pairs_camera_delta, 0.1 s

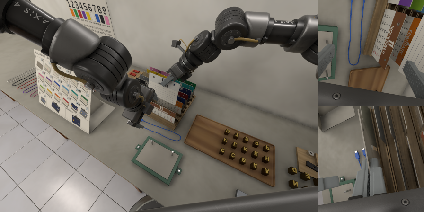R 24 -98 559, -59 41 69, 52 -46 72, 1. L -42 23 509, 23 29 93, 46 -88 16, 110. Base. Head -6 50. Camera 584, 0 -65 -76

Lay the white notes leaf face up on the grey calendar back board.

R: position x=-10 y=-4 z=+10 rotation rx=-8.4 ry=-4.4 rz=+3.5 grip=-1 | L: position x=-4 y=-45 z=+14 rotation rx=+6.9 ry=+3.2 rz=-2.4 | base forward=+0 left=+0 turn_left=+0.0 | head pan=-0.1 tilt=+0.0
